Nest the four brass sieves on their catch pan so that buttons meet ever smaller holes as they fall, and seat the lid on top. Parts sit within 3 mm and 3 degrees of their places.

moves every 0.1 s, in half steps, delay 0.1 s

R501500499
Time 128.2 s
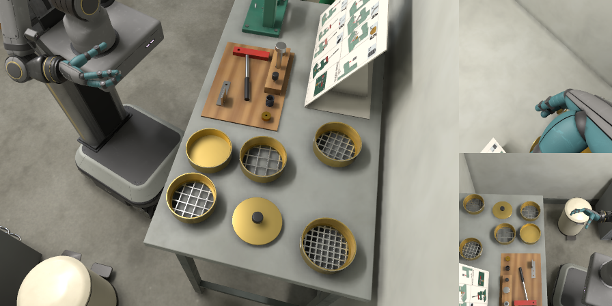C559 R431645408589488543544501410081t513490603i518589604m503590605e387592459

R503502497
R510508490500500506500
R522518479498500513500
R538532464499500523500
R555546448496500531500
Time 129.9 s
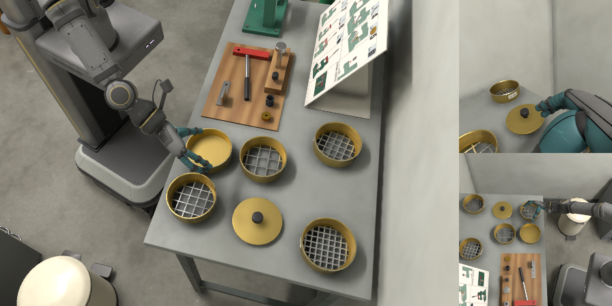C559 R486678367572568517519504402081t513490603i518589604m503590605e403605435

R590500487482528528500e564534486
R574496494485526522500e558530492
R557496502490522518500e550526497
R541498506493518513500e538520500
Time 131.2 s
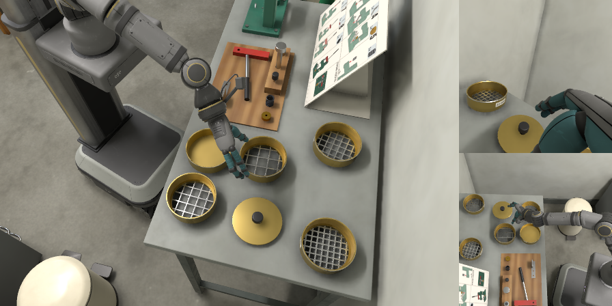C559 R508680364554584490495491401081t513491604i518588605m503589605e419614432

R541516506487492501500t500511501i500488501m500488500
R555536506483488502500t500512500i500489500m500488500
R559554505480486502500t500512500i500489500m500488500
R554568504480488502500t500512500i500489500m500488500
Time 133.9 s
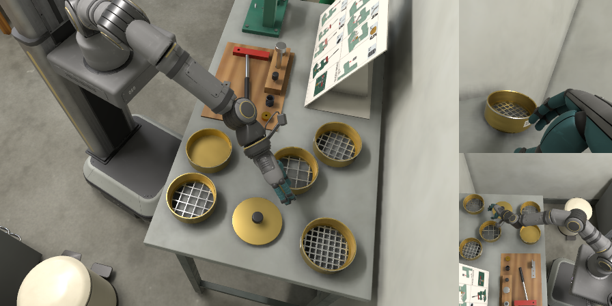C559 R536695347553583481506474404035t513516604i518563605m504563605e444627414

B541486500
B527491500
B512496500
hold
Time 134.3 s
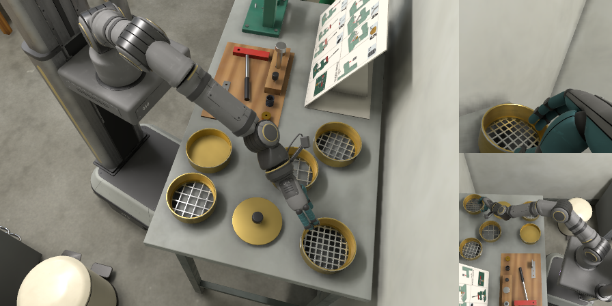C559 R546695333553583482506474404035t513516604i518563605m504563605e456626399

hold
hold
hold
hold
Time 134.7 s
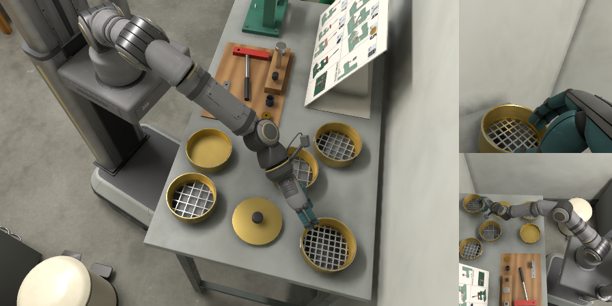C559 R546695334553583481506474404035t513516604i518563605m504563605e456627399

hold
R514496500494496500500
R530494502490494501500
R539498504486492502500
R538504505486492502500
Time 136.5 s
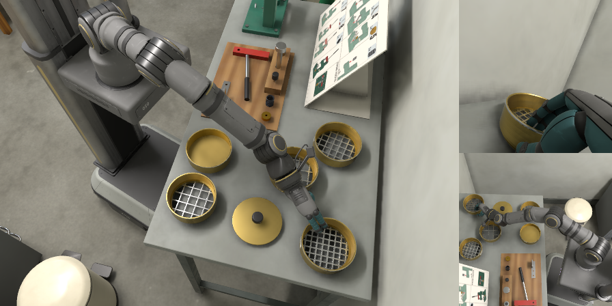C559 R553708335553581477512466407019t513523604i518555605m504554605e463640399

Rt500504500i500496500m500495500
Rt500504500i500496500m500495500
Rt500504500i500496500m500495500
Rt500504500i500496500m500495500
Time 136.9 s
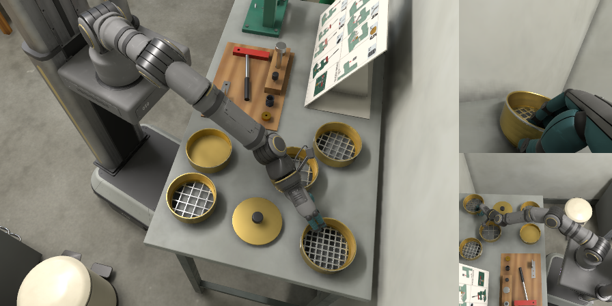C559 R553709335553581477511466407009t513527604i518551605m504548605e463640399

Rt499504500i500495500m500495500
Rt499500500i500495500
R500498500i500495500
Rt500503499i500499499m500499499
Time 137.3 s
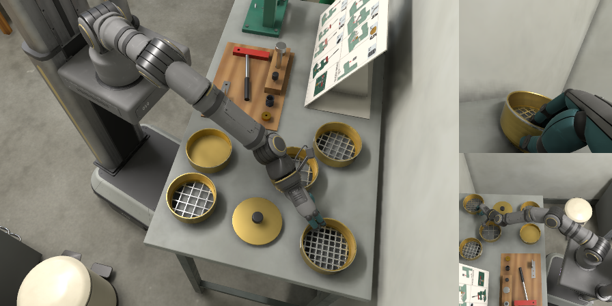C559 R553709335553581477511466407001t513530605i518546605m504543606e463640399

Rt501509497i500497498m500498498
Rt502514495i499495497m500497498
R500492500m500496498
R499480499i499494497
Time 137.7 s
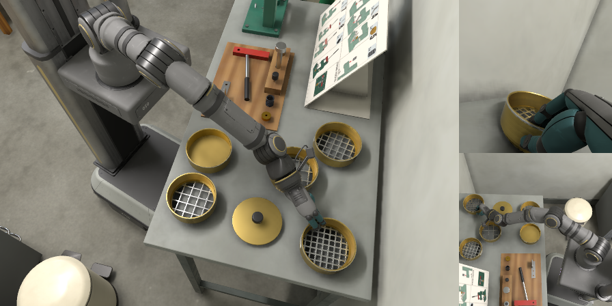C559 R553709335553581477511466407000t513532604i518544605m503542605e463640399

R493458507500504500500t501510497
R484438524500512500500
R470426547500524500500
R454424574500534500500
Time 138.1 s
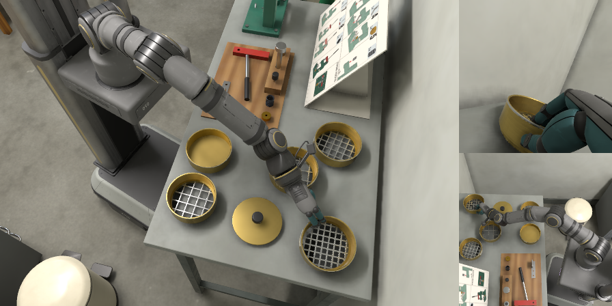C559 R552703336553581476509466406000t513533604i517545605m503542605e462635400

R441432592499542501500e482414542
R430444604499544501500
R426456608499542501500t499510497i500491497
R424464609500540500500
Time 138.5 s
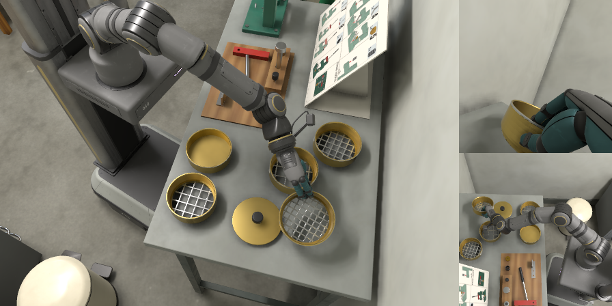C559 R542691351546581463486466407000t514533604i517547605m503541605e458618408

R422470609500540500500
R419476606499538501500
R416482606500538503500
R413486603500536503500t498510496
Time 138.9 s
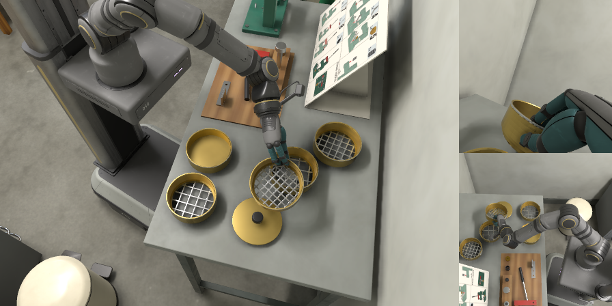C559 R530687367538581455468466412000t514533604i517547605m503541605e457611415

R409490602501536501500
R406494599499534501500e489476529
R404500593499534501500
R407506588499532501500
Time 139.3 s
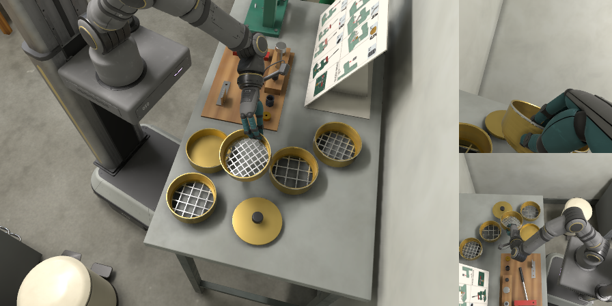C559 R513685386527581448449466421000t514533604i517546605m503541605e454604422

R417512575501528501500
R433516557501522501500
R454514535
R475508518499508501500
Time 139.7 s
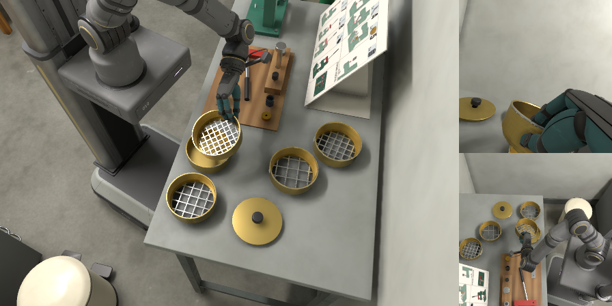C559 R500686398519581445438466429000t514533604i517546605m503541605e454603425

R491502505
Rt497510496i500490496m501498499
hold
hold
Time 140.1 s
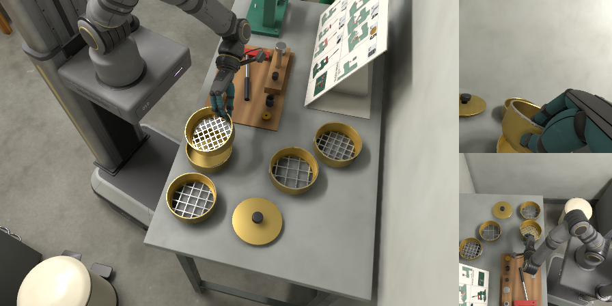C559 R497688400517581444436466431000t513533604i517546605m504541605e454603425

R497508494501500504500
R495516491500498508500
R492524486500498511500
R492526486497498511500
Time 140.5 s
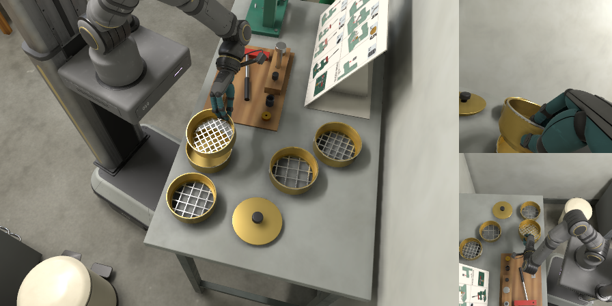C559 R497689399515581444437465431000t513533604i518546605m504542605e455604425

R493526490
R496524496498500504500
R497520497
R500516497
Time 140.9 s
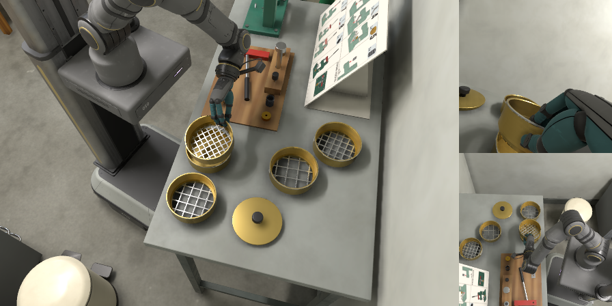C559 R496694398512582443439461431000t513533604i518546605m504542605e458608423

R500512497
R497510497
R495506494
R495506494497500503500
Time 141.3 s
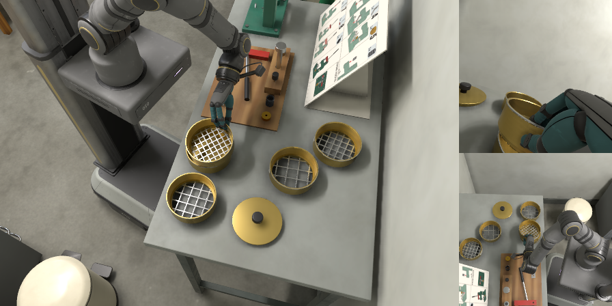C559 R496696397512582443439461431000t513533604i518546605m504542605e459609422

R496510496493500507500
R501518501488500511500i499492497
R503524503485500514500
R504524504484500515500
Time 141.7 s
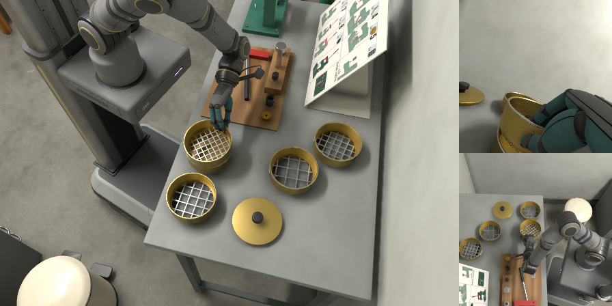C559 R495699397508580440441456433000t513533604i518545605m504542605e464613422

R504520504487500512500
R503514503491500508500
R503508500
R501504499
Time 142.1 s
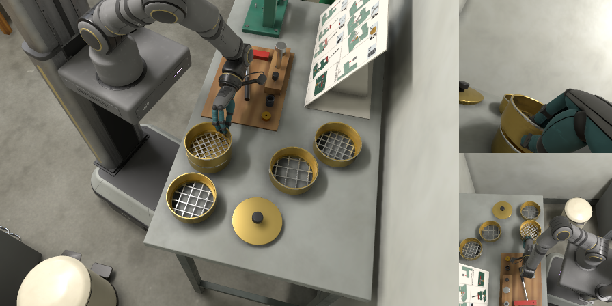C559 R495702398503576435444447436000t513533604i517545605m504542605e468617423

hold
hold
hold
R500480500
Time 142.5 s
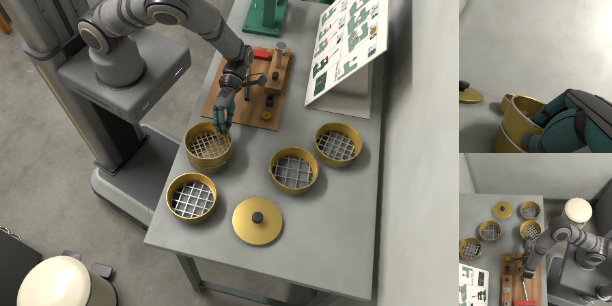C559 R496702397503575434444447437000t513533604i517546605m504542605e468618423

R500460500501500499500
R499440501506500492500
R496434504510500485500e443438504
R494440505516500479500
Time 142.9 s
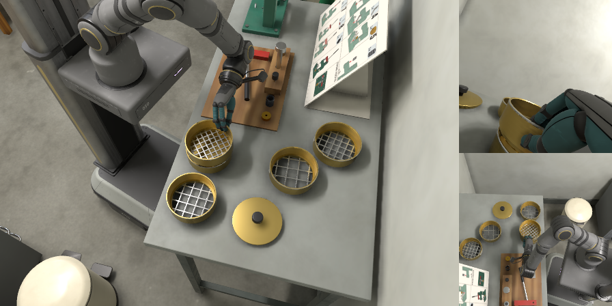C559 R496697398504576435443449436000t513532604i517546605m504542605e465614423

R494450508516500479500
R496466507513500482500
R497478506509500486500
R497490503
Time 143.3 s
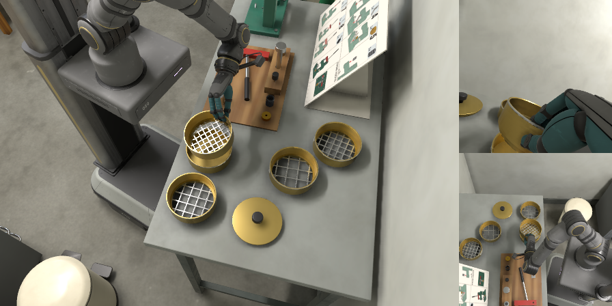C559 R495688399515581443437463431000t512533604i517546605m504542605e454603425

R499494501
Rt499510497m500496498
hold
hold
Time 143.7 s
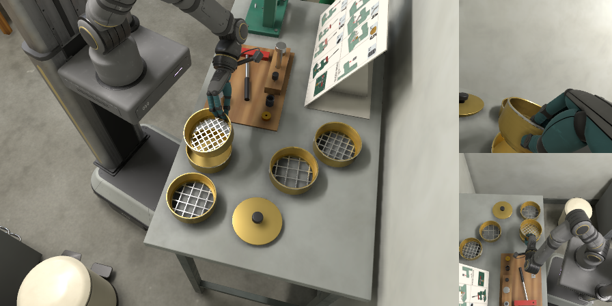C559 R495687400517581444436466431000t512532604i517546605m504542605e453602426

R499508496501500504500
R499516493501500507500
R499524490502500511500
R497526491501500513500
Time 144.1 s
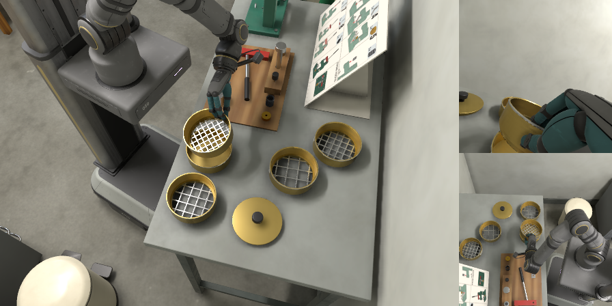C559 R495689400515582445437465431000t512532604i517546605m504542605e454603425

R499526493
R499526496
R499522499
R499518499
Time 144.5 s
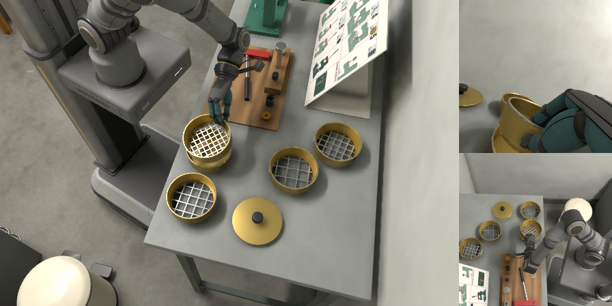C559 R495694398511583445439462431000t512532604i517546605m504542605e458607423

R499512499
R497508497
R496504496499500501500
R495504494497500503500
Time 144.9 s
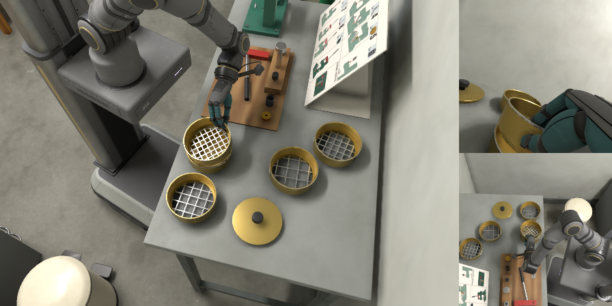C559 R495696398511583445439462431000t512532604i517546605m504542605e459608422

R497510497493500507500
R501518501488500511500
R504524504485500514500
R506526503484500515500
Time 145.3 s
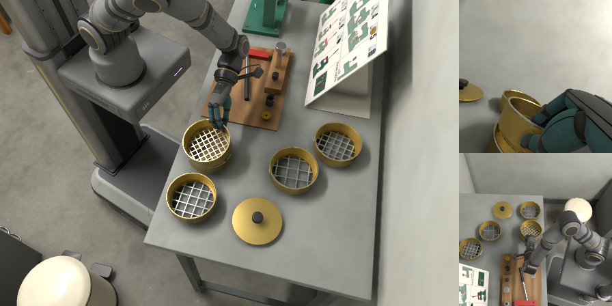C559 R494698398508581442440458432000t512532604i517546605m504542605e461610422

R504520502487500512500
R503514503491500508500
R501508501496500504500t500510496
hold
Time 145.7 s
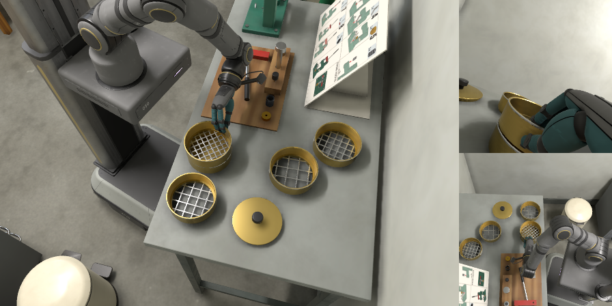C559 R495702398502577436444448436000t512532604i517545605m504542605e467617423

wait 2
R499500499t500505499i500496499m500498499
R499498499t500500501i500499500m500500501
Rt500499500i500501500m500501500
Rt500498500i500501500m500502500
Rt500498499i500502499m500502499
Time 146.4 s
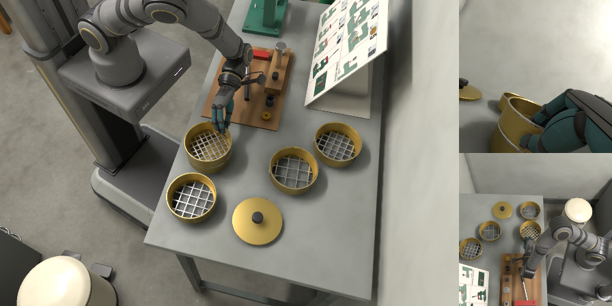C559 R495702399502577436444448436002t513531604i517548606m504544606e468617423

Rt500497499i500502499m500503499
Rt500492500i500507500m500510500
Rt500493500i500506500m500510500
Rt500496500
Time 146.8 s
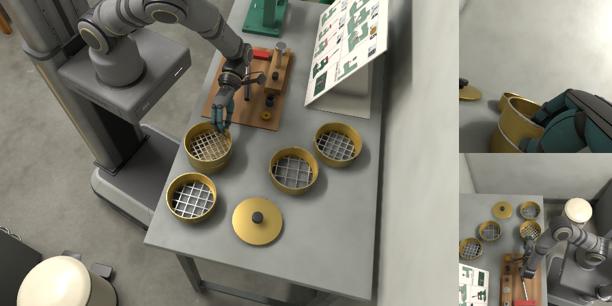C559 R495702399502577436444448436011t513527604i517552605m504549605e468617423

R499496499t500499500
R499478499t500494500i500506500m500507500
R499456499t500491501i500509500m500509500
R500436497
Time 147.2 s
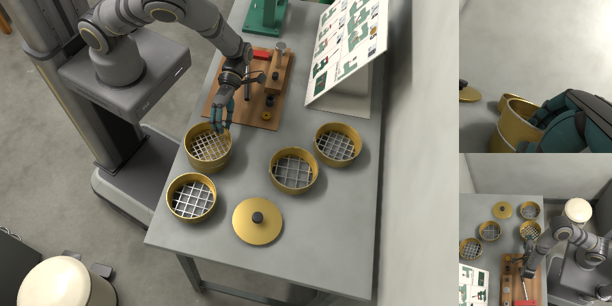C559 R495699399502577436444448436026t513520604i517559605m504559605e466615423

R507428499500496500500
R538434500504480499500t500498500e463458510
R576446502506462497500e470468509
R607464503510446496500
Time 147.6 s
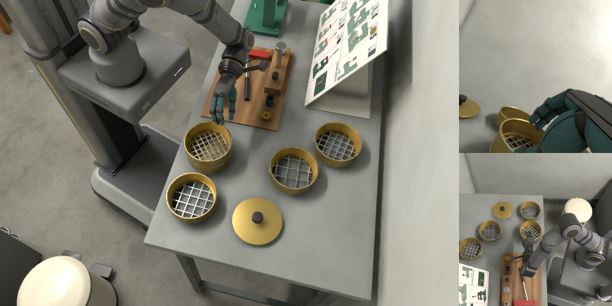C559 R498689399506577437448449432035t513516605i517563605m504563605e461609425

R624478504510438496500
R633488504511434495500
R636496504511432495500
R637502503511432495500
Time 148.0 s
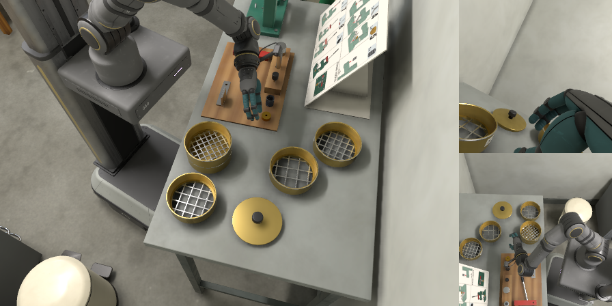C559 R520685400528581448474454415035t513516605i517563605m504563605e459606426

R636510504511430495500
R637516503513430493500
R636522504513432493500
R630530501513434493500e521542461
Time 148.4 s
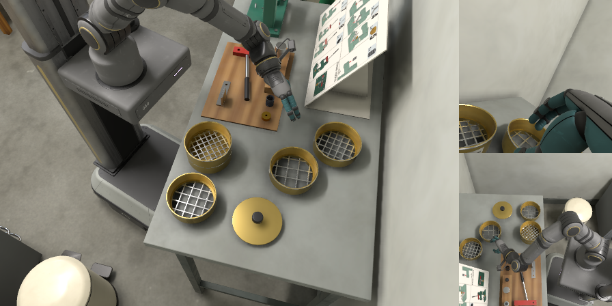C559 R544687401547582469508461408035t513516605i517563605m504563605e459608423

R619538501511438495500e525552457
R593540500510450496500
R566538501507464496500
R537526501504478499500
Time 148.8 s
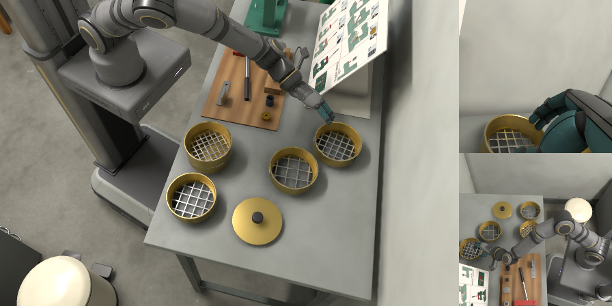C559 R563693402556582491537466414035t513516605i517563605m504563605e463616417

hold
hold
hold
R494520500500500497500t500503500i500498500m500497500
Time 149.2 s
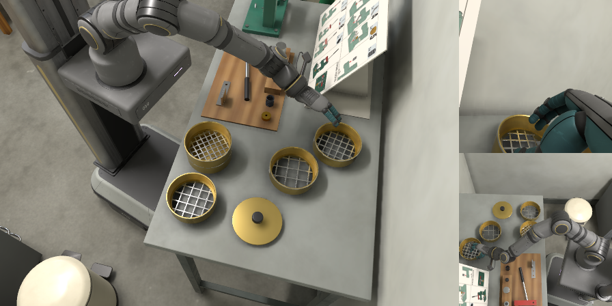C559 R566695403557582496543466416035t513516605i517563605m504563605e465619415

R490538501t500506500i500496500m500495500
R489558502i500496500
R491562503t500505500i500496500m500495500
R494556503t500504500i500496500m500495500
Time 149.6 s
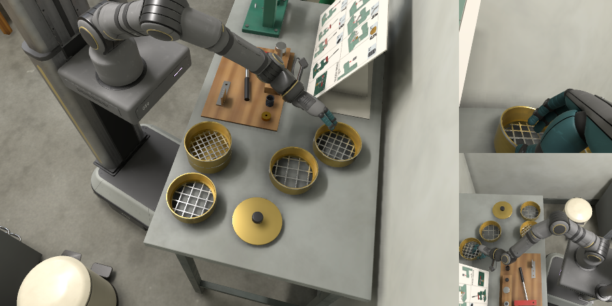C559 R565702403557582496542466416026t513521605i517560605m504559605e466622414

R496542501t500504500i500496500m500495500
R497524500t500504500i500496500m500495500
Rt500504500i500496500m500495500
Rt500504500i500496500m500495500
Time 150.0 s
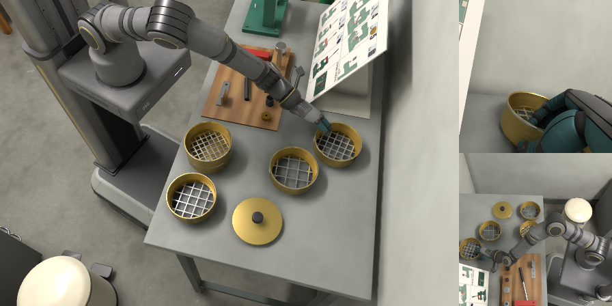C559 R565709403558582496542466416017t513525605i517555605m504553605e469626414

Rt500505500i500496500m500495500
Rt500505500i500496500m499495500
Rt499505500i500496500m499495500
Rt499505500i500496500m500494500
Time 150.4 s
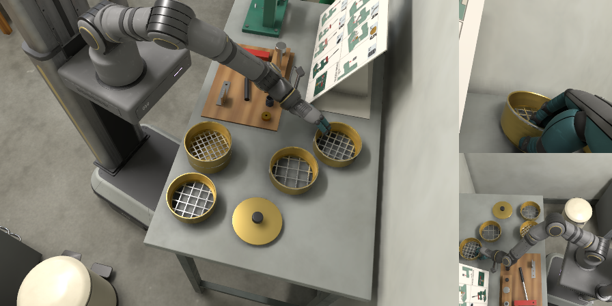C559 R565709403558582496542466416006t513530605i517551605m503547606e469627414

Rt500505500i500495500
Rt500500499i500495500
Rt500499499i500495500m500499499
Rt500505499i500499500m500498499
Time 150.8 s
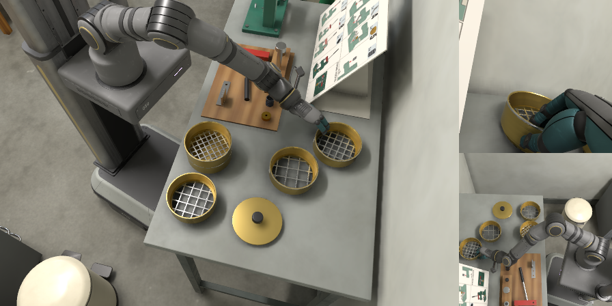C559 R565709403558582496542466416001t513532605i517546606m504544606e469627414

R500498500t501511497i500497498m500497498
R500488500t501515495i500495497m500495498
R499472499t501515495i500493497
R493444496500504500500t501513495m500494497
R486418494500510500500i499492497
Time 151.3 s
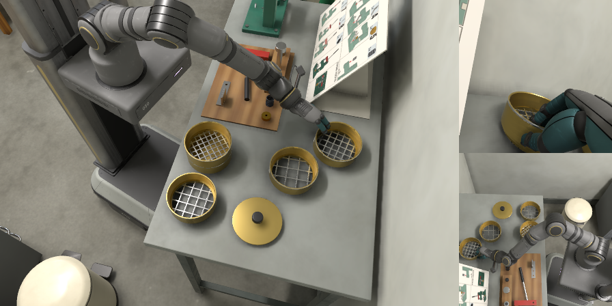C559 R565707403557582496543466416000t513534604i518546605m503543606e469626414

R471398489500518500500i499491496e460432516
R458388485499522499500
R443388477500526500500
R431394474500528500500
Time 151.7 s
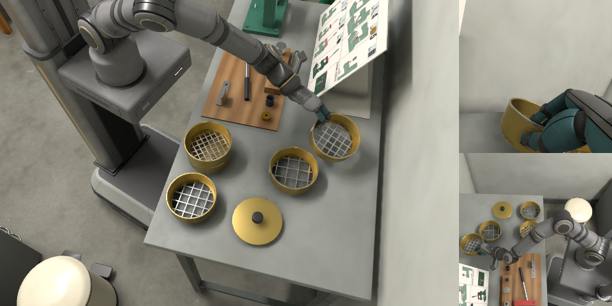C559 R561692402557582491535466413000t514534604i518547605m503542605e462615416

R422406469500530500500
R418424468499530501500t499512496m501496498
R426452468499528501500
R441476476499522501500
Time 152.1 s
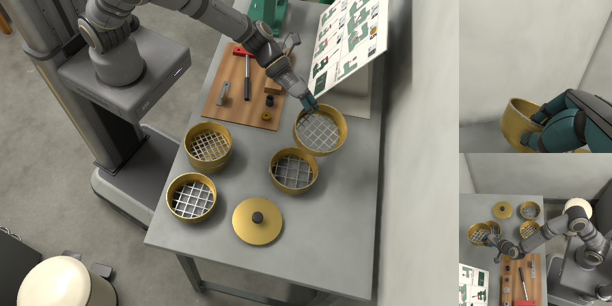C559 R547675396554582481519466408000t514534605i518547605m503543605e449601423

R464492485
hold
hold
hold
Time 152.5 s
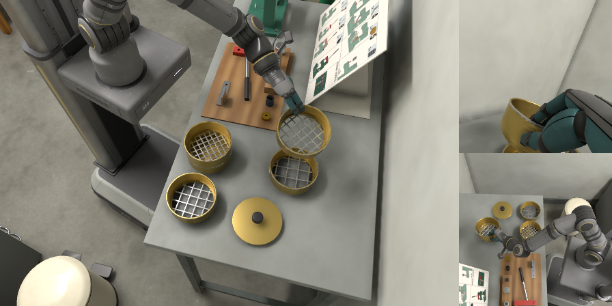C559 R541673394553582477512466407000t514534605i518547605m503543606e447599425

hold
B496499500
B486497500
B472494500
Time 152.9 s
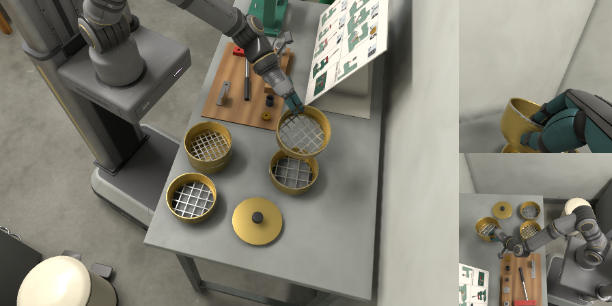C559 R540674394552582477512466407000t514534605i518547605m503543606e445599425

Rt498512495i499490496 B458490500
B447488500
R496496498499500499500 B441486500
B440486499
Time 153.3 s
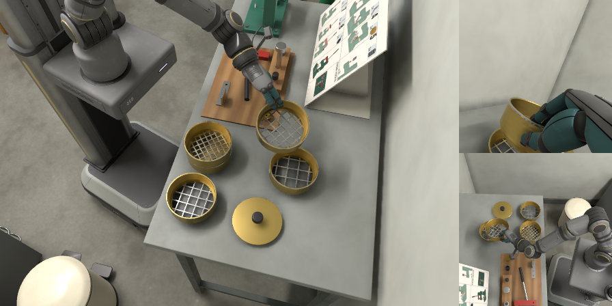C559 R526673399552582477512466407000t513534604i517547605m503543606e432599430

B442486499
B449488500
B460491500
B474494500
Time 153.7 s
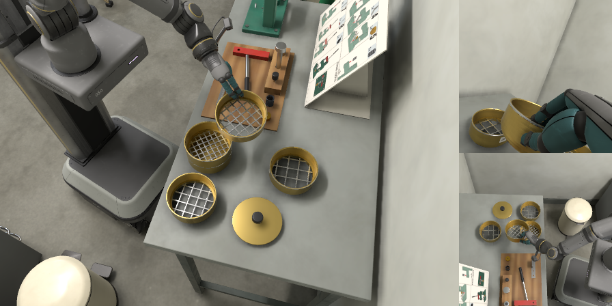C559 R502673407553582477512466407000t513534604i517547605m503543606e409599438

B488497500
hold
hold
hold
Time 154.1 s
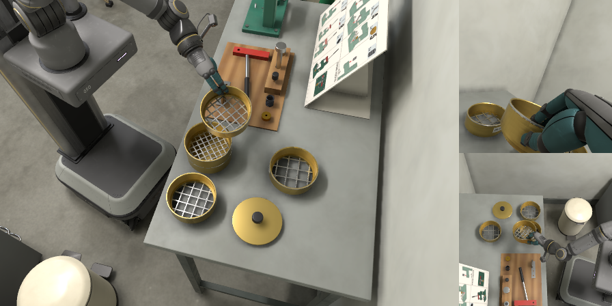C559 R496673409553582477512466407000t513534604i517547605m503543606e402599440

Rt497511496
hold
hold
R485496492500506500500
